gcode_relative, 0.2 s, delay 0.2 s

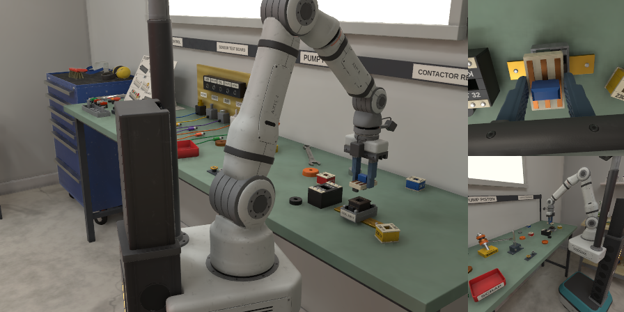R 454 151 102, 0 -1 -100, 30 -95 1, 39. Camera -245 -931 567, 28 91 -30, 96 -30 -1

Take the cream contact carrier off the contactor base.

G91 G1 X28.1 Y21.7 Z-23.4 A0.0 B0.0 C0.0 S29.1
